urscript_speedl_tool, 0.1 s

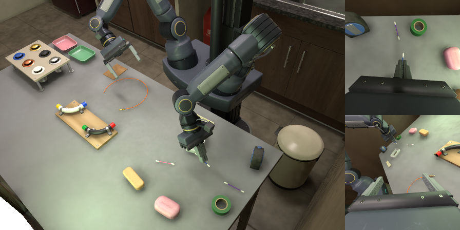R -244 736 937, 54 50 -68, -84 43 -35, 110. L 48 837 537, 26 88 -39, -78 -5 -63, 1. Camera 901, -5 75 66, 100 7 0

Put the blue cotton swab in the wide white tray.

speedl(in_tool([0.000, 0.000, 0.000, 0.00, 0.00, 0.00]), a=5) # right
rq_move(0) # right
speedl(in_tool([-0.058, -0.028, -0.031, -0.28, -0.02, 0.67]), a=5) # left
rq_move(255) # left
